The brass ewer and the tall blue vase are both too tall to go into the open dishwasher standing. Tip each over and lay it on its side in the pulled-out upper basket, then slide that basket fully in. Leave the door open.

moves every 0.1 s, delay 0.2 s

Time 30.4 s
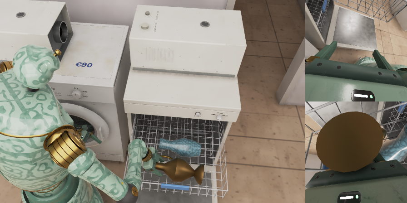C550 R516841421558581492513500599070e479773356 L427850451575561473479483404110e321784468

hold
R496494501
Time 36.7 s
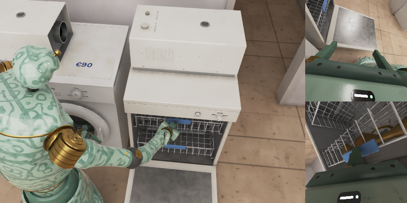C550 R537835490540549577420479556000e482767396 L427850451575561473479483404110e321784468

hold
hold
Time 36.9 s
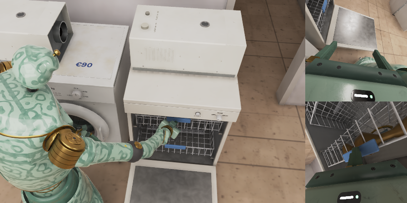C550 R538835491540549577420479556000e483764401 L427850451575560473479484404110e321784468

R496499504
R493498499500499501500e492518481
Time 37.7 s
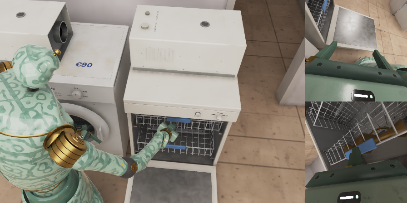C550 R535832482539549578419478555005e476777384 L427850451575561473479483404110e321784468

R491490459500500499523
R490489461
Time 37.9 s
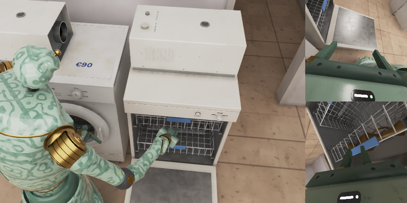C550 R534830473540549577419479555036e473779374 L427850451575561473479483404110e321784468

R490489463500500500511
R492491470
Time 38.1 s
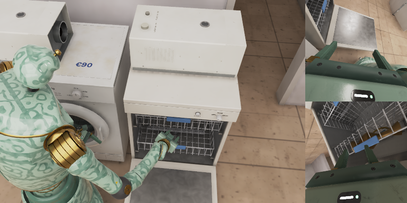C550 R532828464540549577419479555059e471780364 L427850451575561473479483404110e321784468

R495494480
R498497491
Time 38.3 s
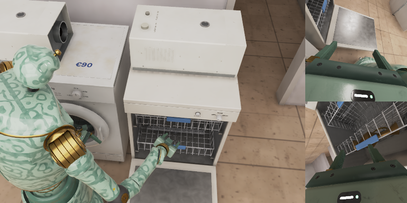C550 R530826456540550577419479555070e468780356 L427850451575561473479483404110e321784468

hold
hold
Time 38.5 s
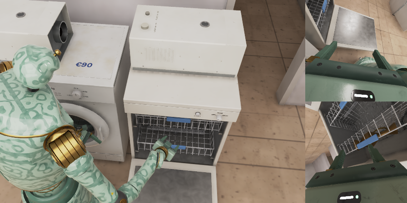C550 R529825452540550577419479555070e468779351 L427850451575561473479483404110e321784468

hold
hold
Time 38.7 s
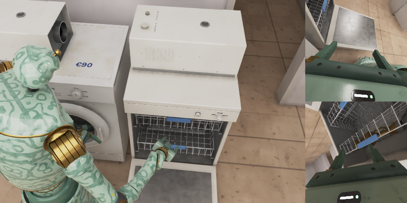C550 R529825451540549577419479555070e468779350 L427850451575561473479483404110e321784468

hold
hold
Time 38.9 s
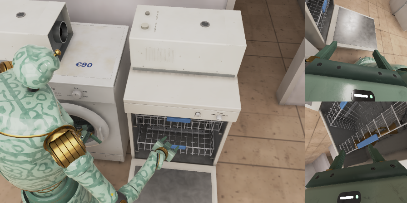C550 R529825451540549577419479555070e468779350 L427850451575561473479483404110e321784468

hold
hold
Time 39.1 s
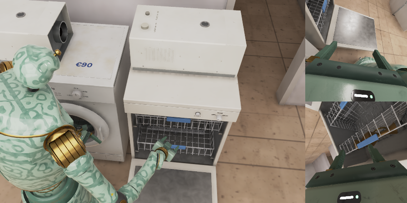C550 R529825451540549577419479555070e468779350 L427850451575561473479483404110e321784468

hold
hold
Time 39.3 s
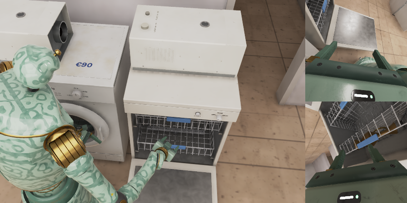C550 R529825451540549577419479555070e468779350 L427850451575561473479483404110e321784468

done
